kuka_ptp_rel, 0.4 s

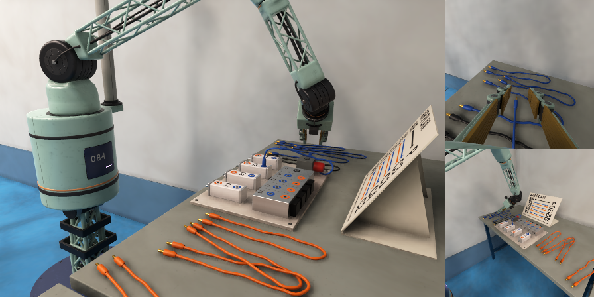R joints -19 59 91 73 55 37, 775 535 879, -18 76 -62, 97 23 0, 50. Torso joints 155. Base. Camera 1077 -735 1208, -48 83 -29, 87 50 0

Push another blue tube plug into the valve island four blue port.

PTP_REL {A1 0.82, A2 1.32, A3 0.32, A4 0.98, A5 0.96, A6 -2.83}
GRIP(21.9)
